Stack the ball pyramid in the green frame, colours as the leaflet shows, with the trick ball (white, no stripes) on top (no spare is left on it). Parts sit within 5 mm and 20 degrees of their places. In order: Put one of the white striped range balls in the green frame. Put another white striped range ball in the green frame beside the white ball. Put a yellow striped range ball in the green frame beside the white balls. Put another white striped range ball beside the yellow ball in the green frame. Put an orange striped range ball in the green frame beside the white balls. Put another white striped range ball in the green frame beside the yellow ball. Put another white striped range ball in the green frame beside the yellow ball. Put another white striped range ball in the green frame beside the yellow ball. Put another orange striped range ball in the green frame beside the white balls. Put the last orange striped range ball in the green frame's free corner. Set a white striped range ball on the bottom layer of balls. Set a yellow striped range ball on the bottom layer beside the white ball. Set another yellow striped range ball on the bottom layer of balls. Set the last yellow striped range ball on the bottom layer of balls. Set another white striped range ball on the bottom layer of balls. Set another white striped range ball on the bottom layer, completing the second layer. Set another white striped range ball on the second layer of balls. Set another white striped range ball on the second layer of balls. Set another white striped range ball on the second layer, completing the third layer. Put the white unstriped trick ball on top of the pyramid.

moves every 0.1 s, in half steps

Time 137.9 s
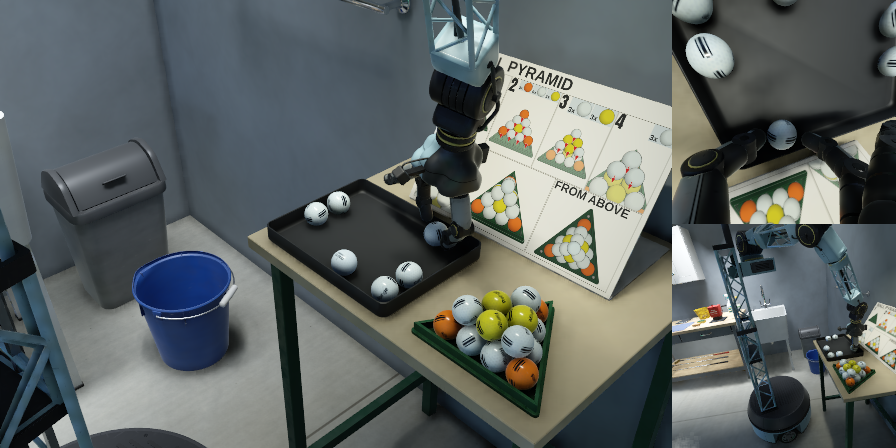C535 R541675502492598518461481590047t500464676i530623659m500534678r470624657e516509436

R500512500t500505500m500495500
Rt500505500m500495500
Rt500501500m500499500
Rt500503499i500502498m500494498r500499501
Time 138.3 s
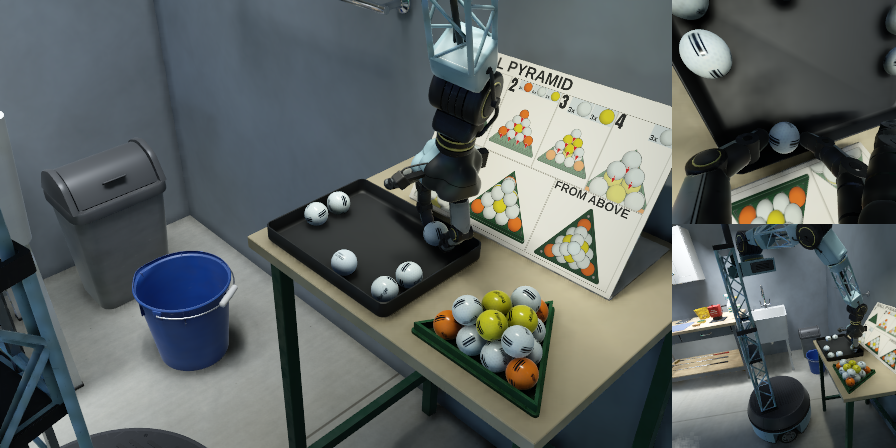C535 R541677502492598518461481590040t500468676i530622659m500531679r470624657e516510437

Rt500506498i500499501m500489497r500494505
Rt500508497i500494505m500487496r500493506
R499494498t500508498i500492507r500492506
R500486496i500491507r500492506
